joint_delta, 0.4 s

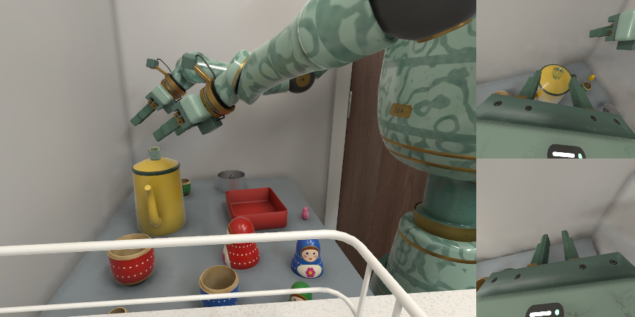R joints 46 7 -9 58 21 -59 -157, 716 -272 237, 77 -3 -64, -4 -100 1, 25. L joints 68 9 -94 75 23 -48 -94, 596 -75 237, 75 -41 -52, -49 -87 -1, 55. Torso joints 472. Base. Camera 492 508 345, -6 -96 -28, -100 7 -1

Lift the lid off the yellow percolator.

R500499504518504480505500 L500501503504500497499500 T492
